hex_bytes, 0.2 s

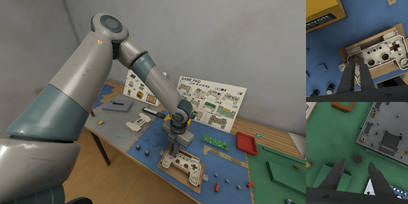R 668 482 86, 33 94 -9, -27 0 -96, 60. L 100 493 287, 0 100 0, 69 0 -72, 12. Base. Camera 545, 0 56 83, 100 0 0

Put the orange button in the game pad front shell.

800800800800800800889800805825800800800EC5800800800
